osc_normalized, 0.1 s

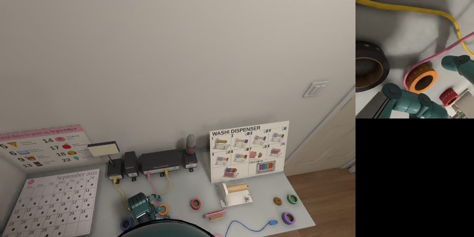R 346 30 12, 18 -52 -84, 27 -79 55, 70, tips 0 30 106, 43 25 152, -43 25 153. Base. Camera 108 -15 913, 67 -12 -74, -18 -98 0

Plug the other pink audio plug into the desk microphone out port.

[0.001, 0.000, -0.009, 0.000, 0.000, 0.000, 0.06, 0.000, 0.000, 0.000, 0.000, 0.000, 0.000, 0.000, 0.000, 0.000, 0.000, 0.000, 0.000]
